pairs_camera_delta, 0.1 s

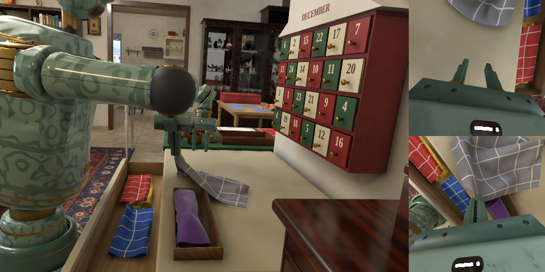R -87 46 886, 1 94 34, 97 8 -23, 4. L -18 49 1151, -9 100 -2, -98 -9 18, 38. Base. Camera 1118, 6 -98 -21

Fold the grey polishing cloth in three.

R: position x=+8 y=-28 z=-1 rotation rx=-1.4 ry=-2.8 rz=-1.8 grip=+2 | L: position x=-6 y=-5 z=-3 rotation rx=-6.5 ry=-3.3 rz=+0.3 | base forward=+0 left=+0 turn_left=+0.0
